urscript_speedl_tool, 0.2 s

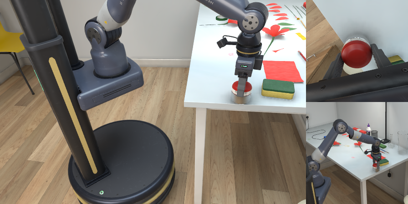R 251 446 642, 0 100 -1, 42 0 91, 61. Camera 1236, -6 60 80, 100 9 0

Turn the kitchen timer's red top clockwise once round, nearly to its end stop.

speedl(in_tool([0.000, -0.003, 0.000, -0.03, -0.01, 1.99]), a=5)
rq_move(137)
